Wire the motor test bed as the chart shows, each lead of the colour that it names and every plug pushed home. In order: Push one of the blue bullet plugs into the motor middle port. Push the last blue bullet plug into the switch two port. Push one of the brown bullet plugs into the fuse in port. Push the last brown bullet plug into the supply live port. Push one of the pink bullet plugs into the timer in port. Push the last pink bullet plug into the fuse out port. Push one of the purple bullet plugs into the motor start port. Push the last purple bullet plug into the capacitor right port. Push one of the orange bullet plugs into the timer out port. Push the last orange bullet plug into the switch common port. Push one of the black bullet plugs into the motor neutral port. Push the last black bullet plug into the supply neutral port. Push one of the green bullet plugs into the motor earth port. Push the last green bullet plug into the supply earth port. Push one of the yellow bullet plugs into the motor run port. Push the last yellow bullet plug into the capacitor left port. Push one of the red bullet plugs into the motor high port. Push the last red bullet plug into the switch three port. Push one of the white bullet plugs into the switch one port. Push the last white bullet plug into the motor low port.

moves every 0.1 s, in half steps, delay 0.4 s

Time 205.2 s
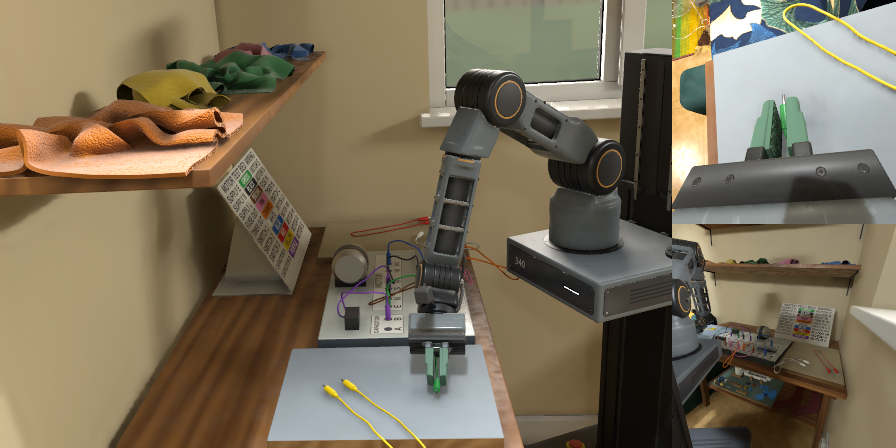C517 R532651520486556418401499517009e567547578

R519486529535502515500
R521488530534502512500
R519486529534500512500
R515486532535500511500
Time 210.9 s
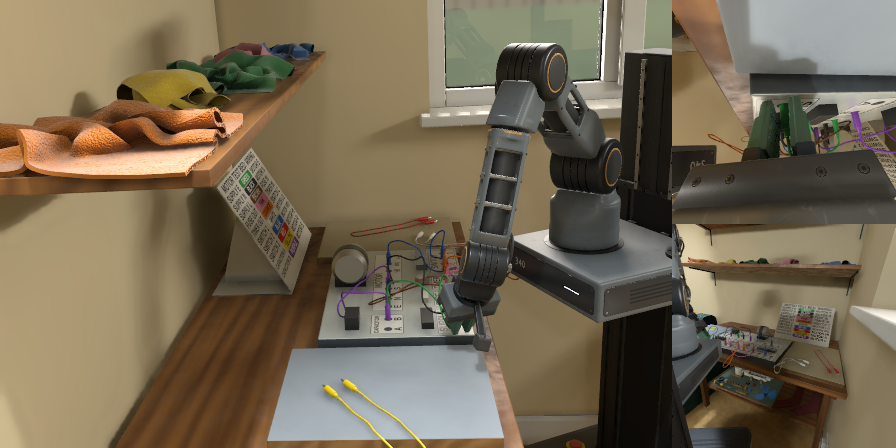C517 R549653569485583553404500474018e583536571

R500442460498478504500
R493450461497470505500
R485468468496464504500
R478482476496462504500
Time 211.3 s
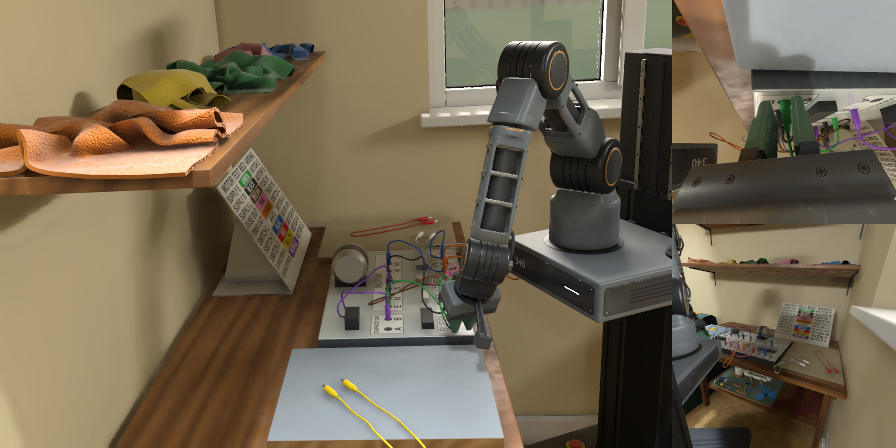C517 R549651568485583553404500474017e584535571

R477486480497460505500
R478488478497460505500
R478488478497460505516
R477490480497462505500
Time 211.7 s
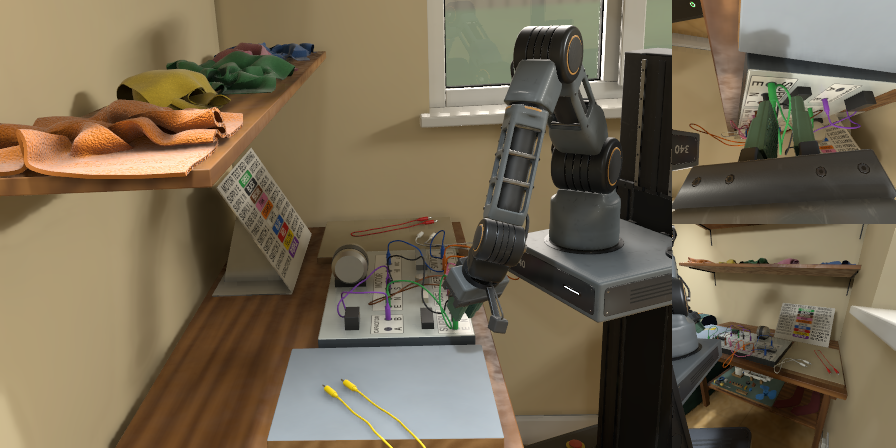C517 R548641561472584547411496455017e591529574

R475490479497460505500
R476490477497460505500
R478490478498462504500
R477492480498460504500
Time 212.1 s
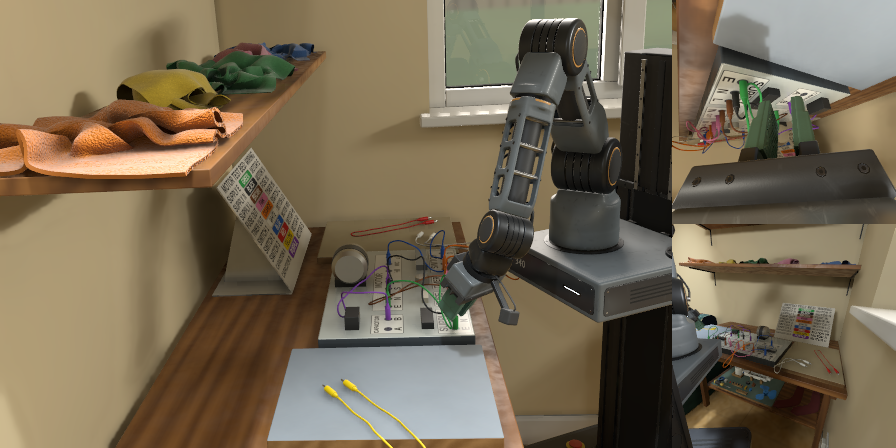C517 R543638556457583535427492432017e594527576

R477494480498460504500
R478494480498460504500
R479494479499462502500
R477494480499460502500
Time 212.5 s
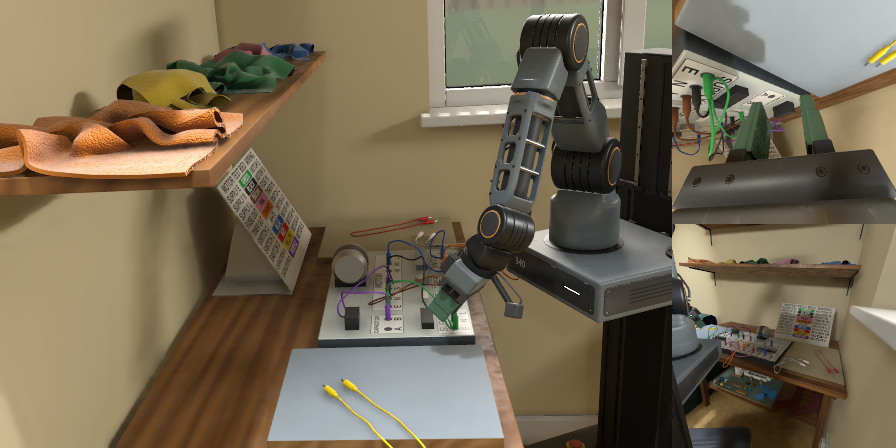C517 R538636552447582520450489414033e594525578

R477496480499460502500
R479496483500462500500
R479498483501462498500
R478500485503460499500
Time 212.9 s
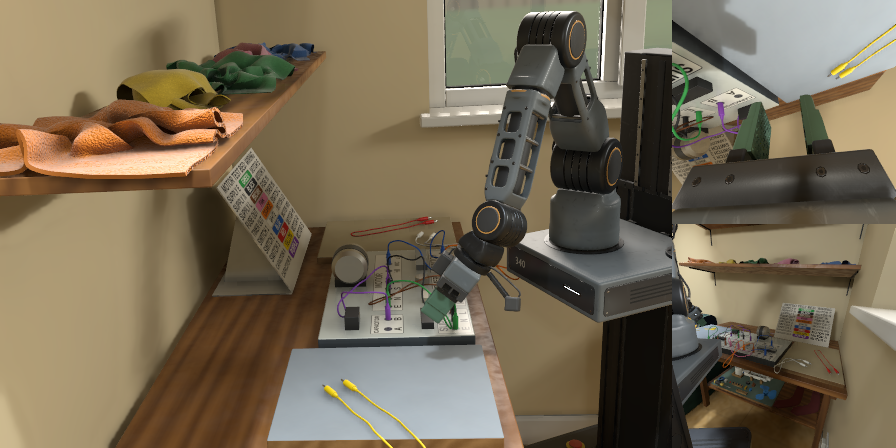C517 R534635547441581503477487404033e594524580

R479502488504460500500
R481504488505460498500
R480504490506462496500
R479506492509462495500
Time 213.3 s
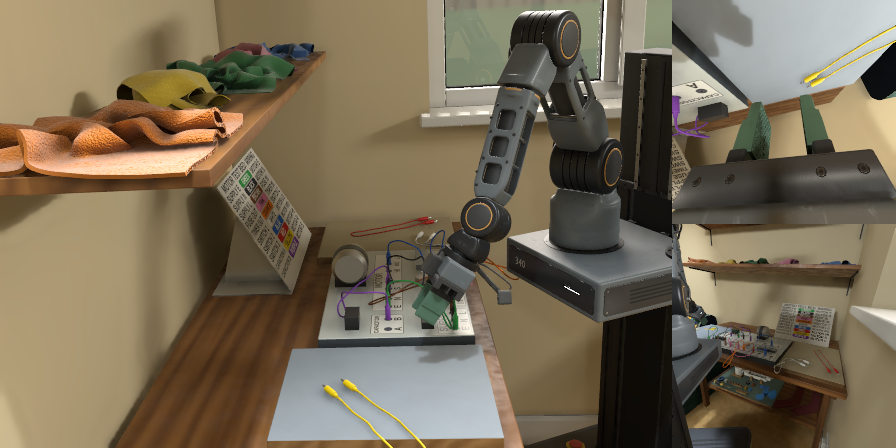C517 R529634544442581487505487401033e591524583

R481506493509462495500
R480508495512462495500
R482508496513464495500
R480508495516464495500
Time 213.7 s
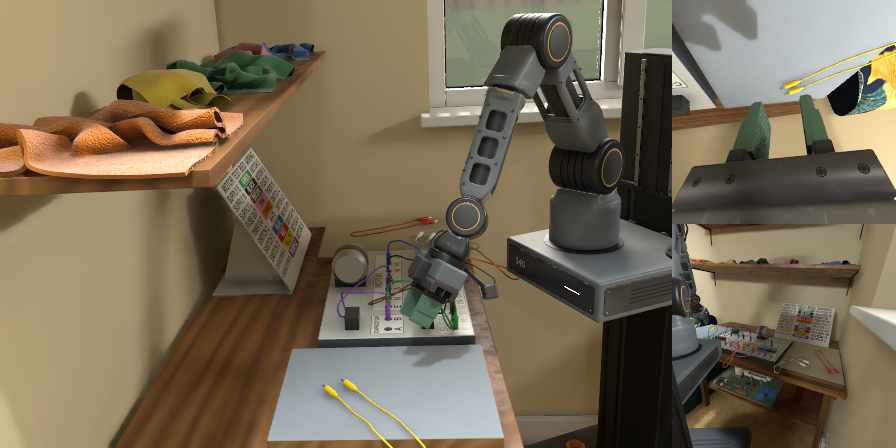C517 R525635541449582475533491406033e588525584

R482506496519466494500
R481506497522468495500
R481506497522468495500
R482506496524468496500
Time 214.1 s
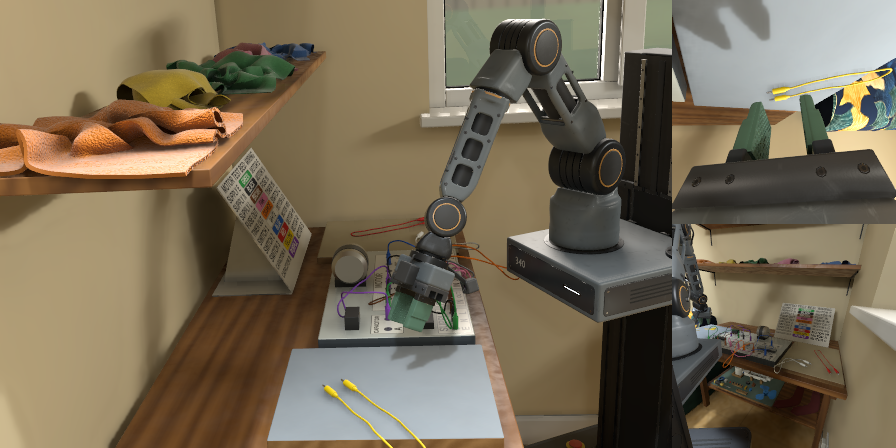C517 R521637540460586469557497418033e583527585

R482506496524468496500
R483504494526470497500
R483504494528472498500
R483504494530474499500
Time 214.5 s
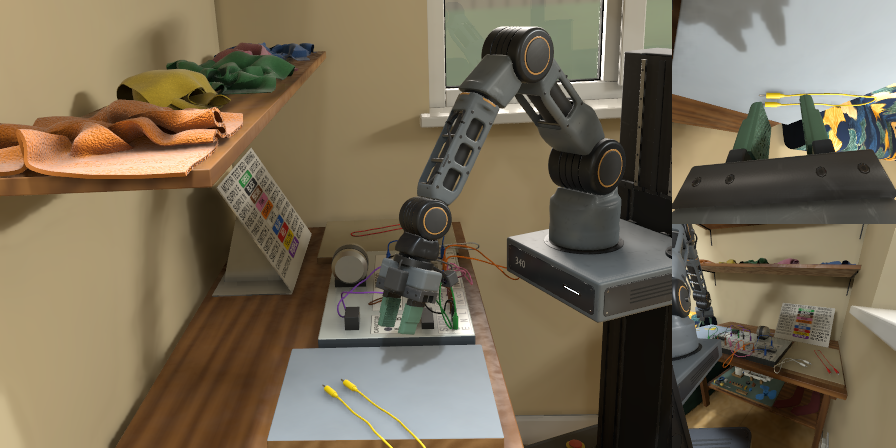C517 R517638540470592474575506434033e579530584

R485504495530474499500
R483502494530474499500
R483502494530474499500
R483504494531476500500
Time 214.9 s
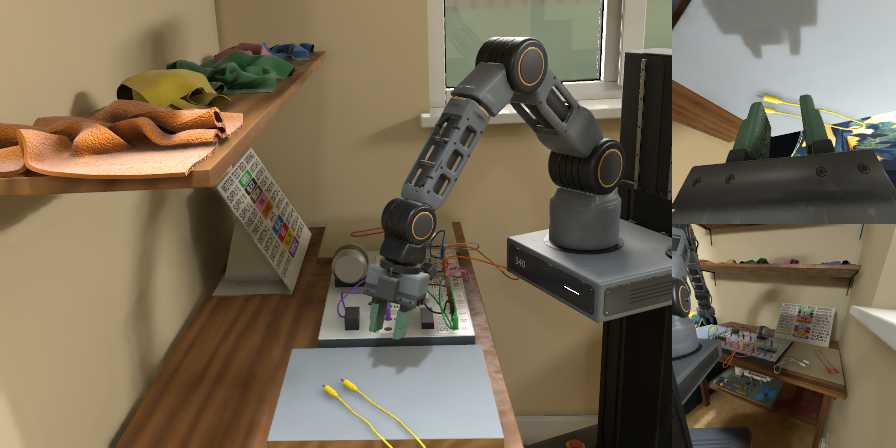C517 R513639539477596486587514454033e576534581

R485504495531476500500
R486502493530476502500
R484500492530474502500
R484502492532476503500
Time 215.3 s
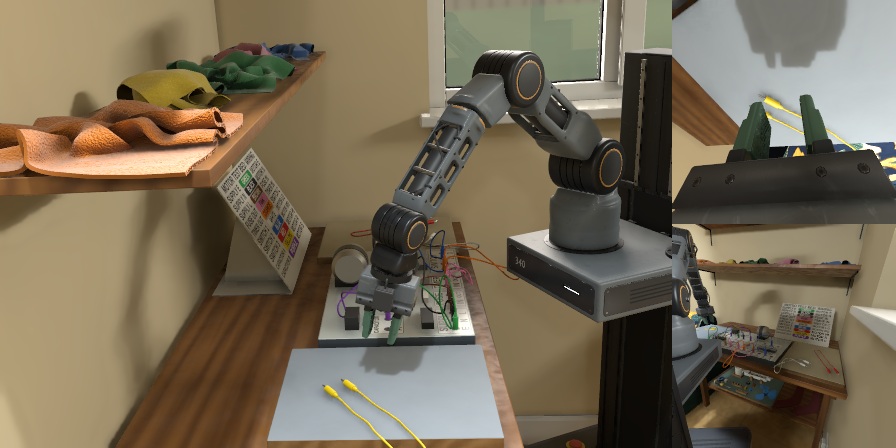C517 R510640537479598503594521475033e574540576

R484502492533476501500
R486502493533476501500
R485500490532476503500
R485502490532478503500
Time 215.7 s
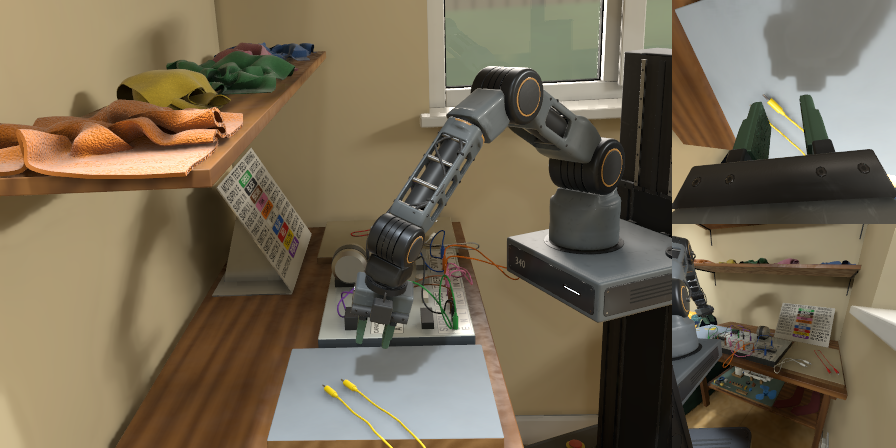C517 R506640536476595521597525497033e572546571

R485502490532478503500
R486504493532478503500
R487502491532476503500
R485504490532476503500
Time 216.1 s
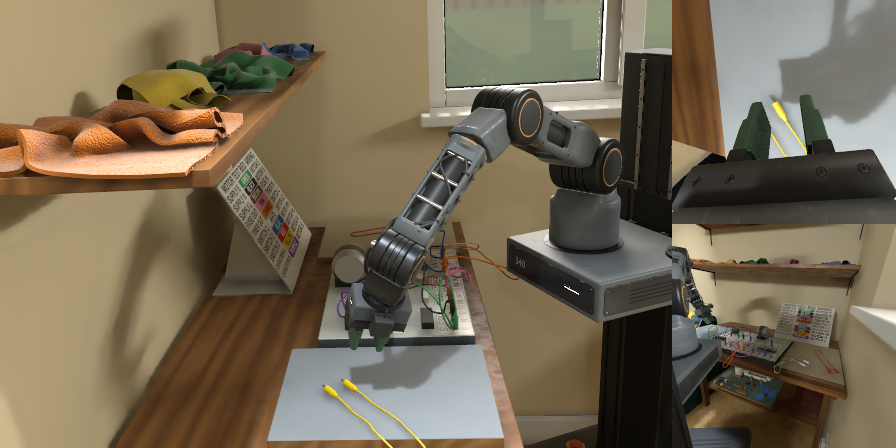C517 R503640534471587538595523520033e571554565

R485504490532478503500
R485506490532478503500
R487508489532478503500
R489520490530480502500
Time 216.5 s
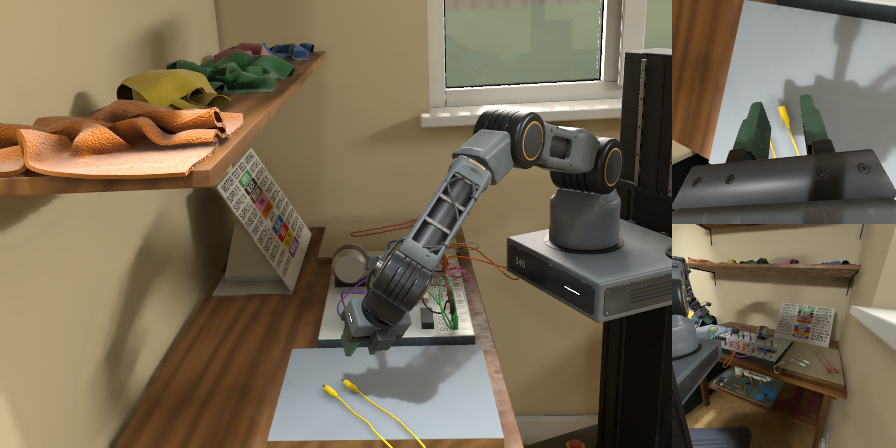C517 R500641533462576552590517540033e571563560

R492530494526484502500
R495536497
R500532500
R499520502500500500500
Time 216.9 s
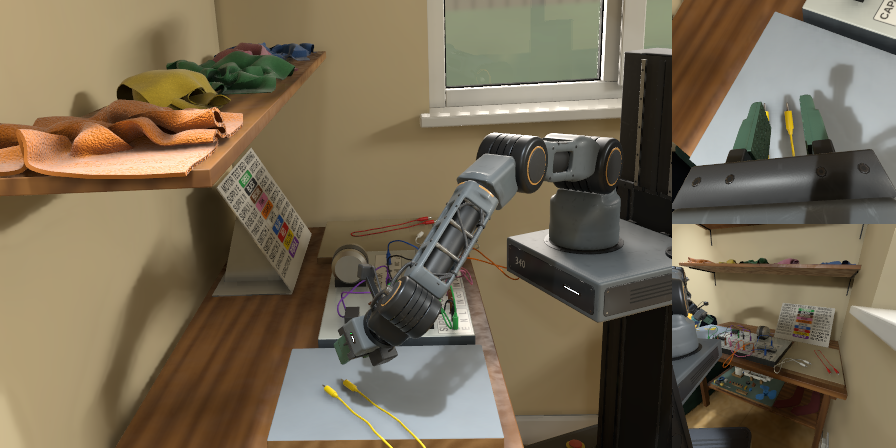C517 R497642530452562562582507557033e572573556

hold
hold
hold
R501512498500502500483
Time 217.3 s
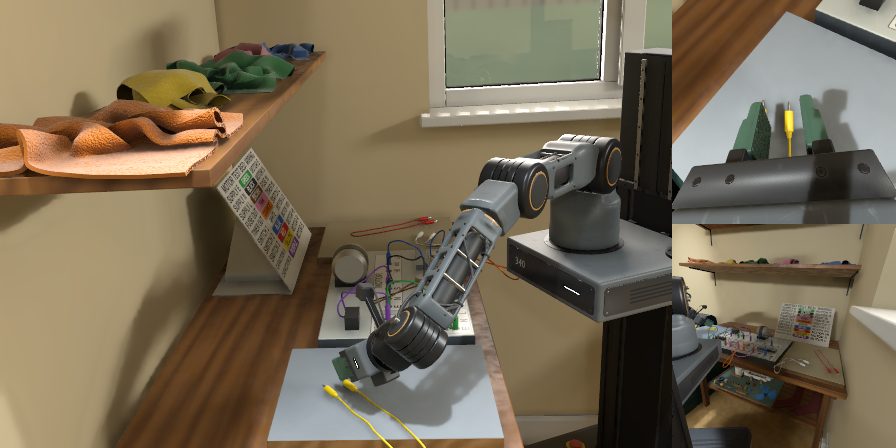C517 R496648530448555565578500563033e572583554

R499524497501506503500
R501528498
R500522500500502500500
R500516500
